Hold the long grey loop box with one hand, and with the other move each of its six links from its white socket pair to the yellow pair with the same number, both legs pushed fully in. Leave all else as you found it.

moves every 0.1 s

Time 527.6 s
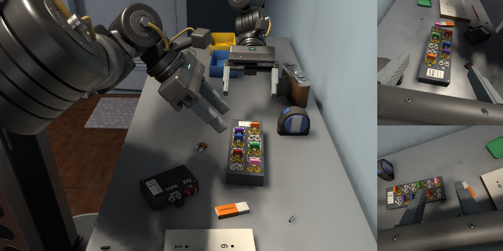C533 R511586390568573490485500401050e461528328 L530601439486546412401500515100e501521528

hold
hold
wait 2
R499499500
hold
hold
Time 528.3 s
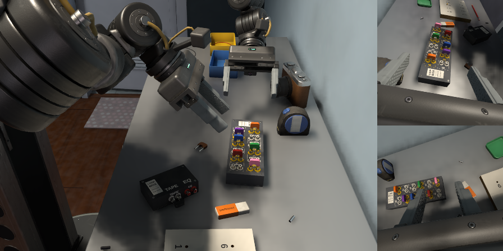C533 R511586390568573490485500401050e462527328 L530601439486546412401500515100e501521528

hold
R503506508500500500466 L499502496
R508513516 L498505491
R512520523 L497508487499500500500
R515524527e477530532 L498510486
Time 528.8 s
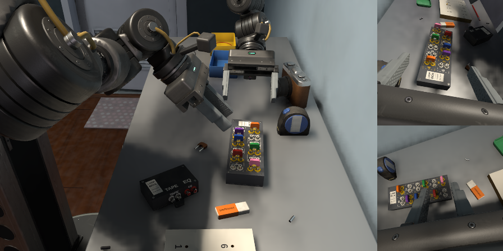C533 R513589394568573490485500401037e457535334 L529602436486545412401500515100e501523524

R516526530 L497511485498500500500
R515527530500500500500 L497511485
R515526530 L497511485499500501500
R514525528 L498510484
R509517518 L498513485
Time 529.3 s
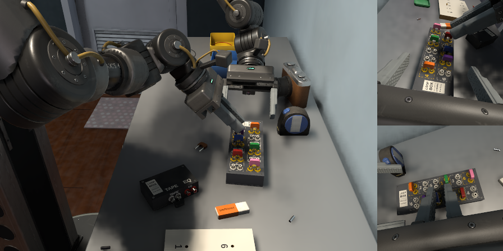C533 R521604410568573489484500401016e450545354 L528608428486543411401500516100e500528514

R503509506 L498516486500499499492
R500509501 L497522484
R499513500 L497525484500500500486
R500515500 L499520488
R500513500 L500513494
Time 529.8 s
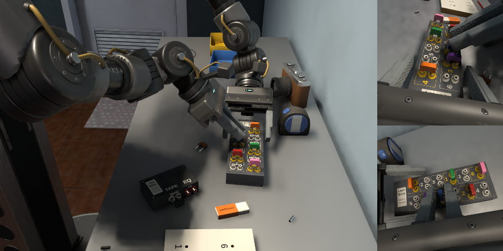C533 R523611413568573489485500401016e449546358 L526619420486542410401500516086e497535497

R500508500 L499507498
hold
L500500500
L501500500500500500460
L500500500500500500460
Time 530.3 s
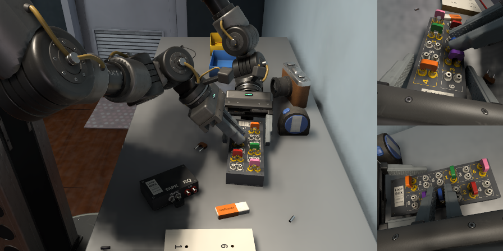C533 R523614413568573490485500401016e448547359 L526621419486542410401500515086e496536493

L500500500500500500460
L500500500500500500460
L500500500500500500490
L500500500500500500490
L500500500500500500490
hold
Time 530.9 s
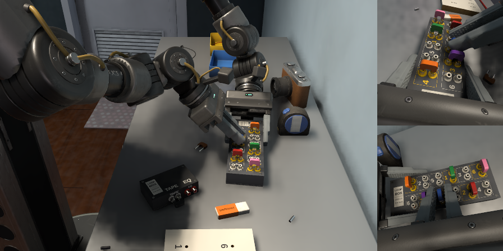C533 R523614413568573490485500401016e448547359 L526621419486542410401500515075e496536494

L500501500
hold
hold
R500500500
hold
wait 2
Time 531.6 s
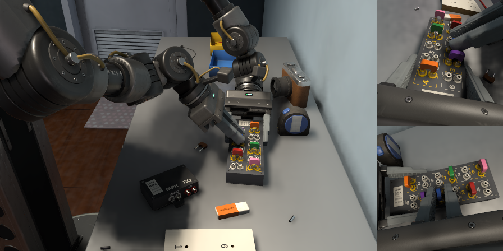C533 R523613413568573489485500401016e448547359 L526621419486542410401500515075e496536494

hold
R501500499
hold
L500502498501500500500
R501501500
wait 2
R500500501500500501496
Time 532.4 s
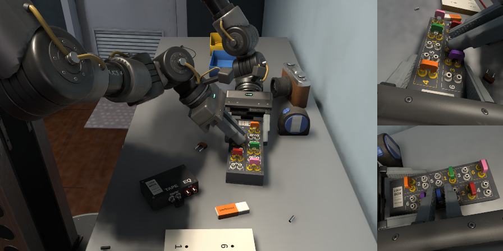C533 R523614413568573489485500401016e448547359 L526621419486542410401500515075e496536493

R500500502500500501484
hold
hold
hold
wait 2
R501503499
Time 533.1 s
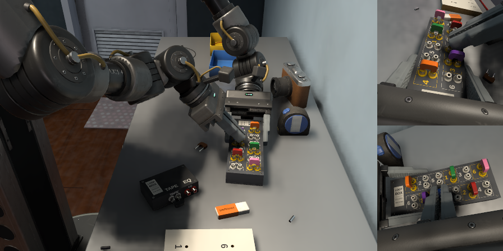C533 R523614414567573489485500401005e448547360 L526621419486542411401500516075e496536493

R501506499
R501507499501500501500
R502508499
hold
hold
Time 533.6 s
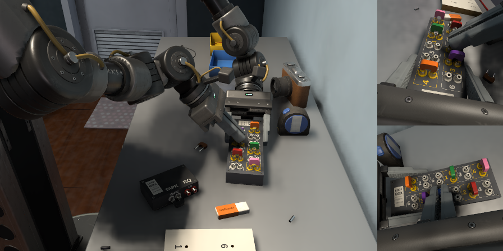C533 R523614414567573490484500401005e448547360 L526621419486542411401500516075e496536492

R501503499500499500500
R500499499
R500499500500500500500
R500498500
hold
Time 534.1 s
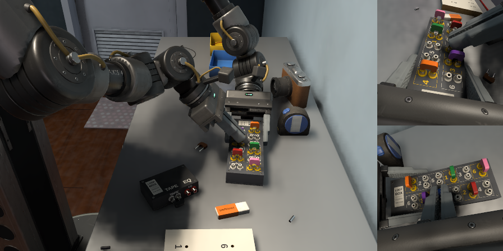C533 R523614414567573490485500401005e448547360 L526621419486543411401500515075e496536494

hold
R500499500500500500511
hold
hold
hold
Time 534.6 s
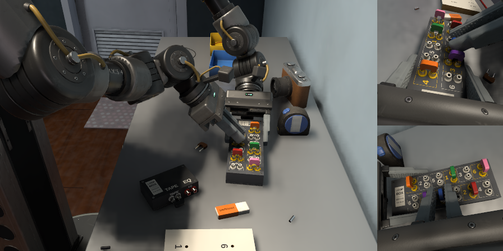C533 R523613414567573490485500401016e448547360 L526621419486543411401500516075e496536493

R500499499 L500501499
R500491499
R500481499 L500500500500500500525
R499474500e506496490
R496471499500500500534
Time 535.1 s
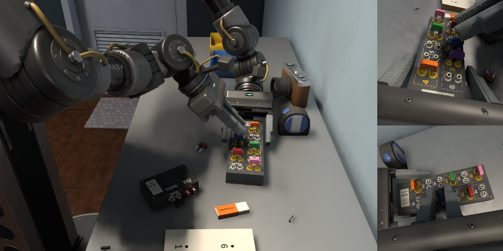C533 R523606413567573490485500401016e450545356 L526621419486543411401500516095e496536494

R490469499
R484468498 L500498501
R477470498 L501491506
R473475497 L502481512
R474482497499500500500 L504473521
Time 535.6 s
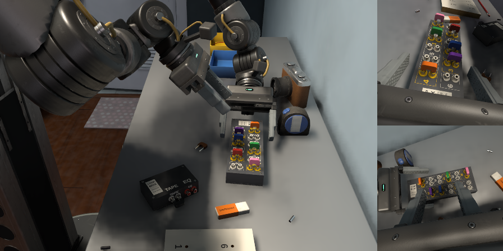C533 R513590412568573490485501401050e463535349 L527617422486543411401500515100e498533502

R478488497 L504468527
R484492498 L505468530
R489495498 L504471530
L504477525
R498500499 L503484518
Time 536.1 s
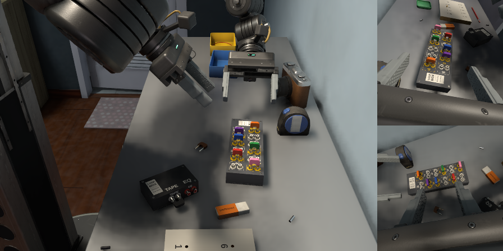C533 R505586412568573490485500401050e474524350 L529602437486543411401500515100e501523525

L501492509
hold
L500500500
L500500500
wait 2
R499500500
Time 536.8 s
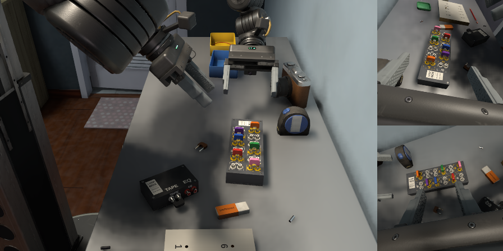C533 R505586411568573490485500401050e474525350 L530600439486543411401500516100e501521528

hold
hold
hold
R508506499500500500466 L499503496
R517513498 L498506492
R525520495 L498509487
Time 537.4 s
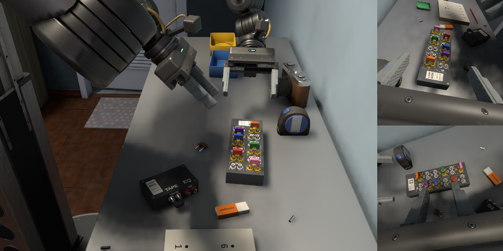C533 R508588411567573489485500401031e469530348 L529601438486542411401500516100e501522526

R531524492e449541497 L498511485
R533527490e454535504 L497512484
R533526491e468523509 L497511485
R533526492 L497512485
R531525494 L498512485
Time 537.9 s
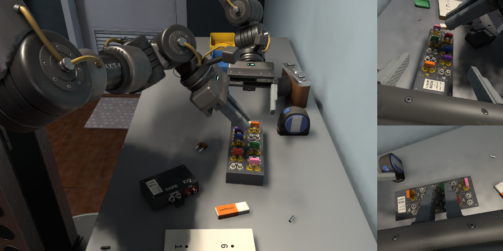C533 R526602407567573489484499401016e449545351 L528607429486542411401500516100e500527517

R519518496 L498514485
R506510498 L497517485500500500492
R499509500 L497521485
R499513501 L497524485500500500489
R500515501 L498521488
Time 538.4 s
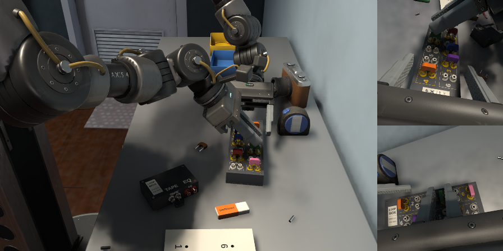C533 R530609406567573489485500401016e448547355 L527616422485542410401500516086e498534501

R500513500 L499514493
R500508500
L500502500
hold
L500500500500500500460
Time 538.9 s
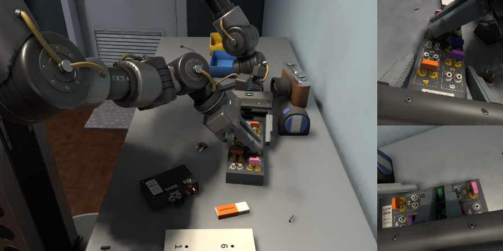C533 R530614406568573490485500401016e447547357 L526621420486542410401500516086e496536494

L500500500500500500460
L500500499500500500460
hold
hold
hold
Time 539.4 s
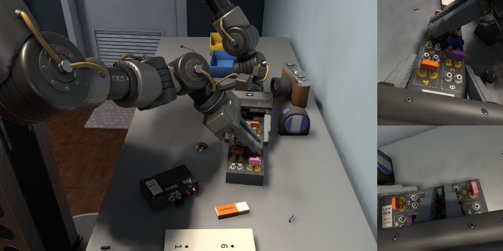C533 R530614406568573490485500401016e447547357 L526621419486542410401500516075e496536494

L500500501500500500460
L500500501500500500490
L500500500500500500490
L500501500501500500490
L500503500
L500505500
L500506500
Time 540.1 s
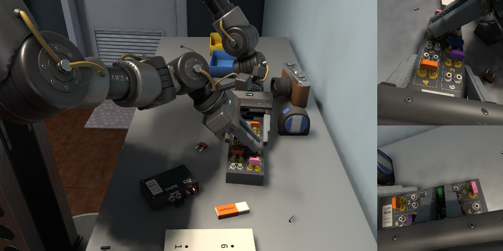C533 R530613406568573490485500401016e447547357 L526621419486542410401500516075e496536493

L500506500502500499500
hold
hold
hold
hold
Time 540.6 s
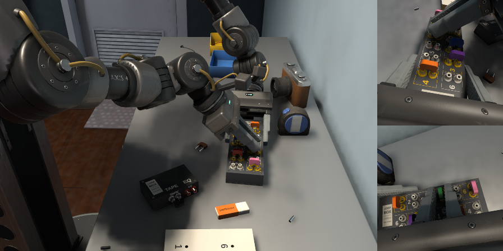C533 R530613406568573490485500401016e447547357 L526621419486542411401500516075e496536493

hold
hold
hold
hold
R503501499
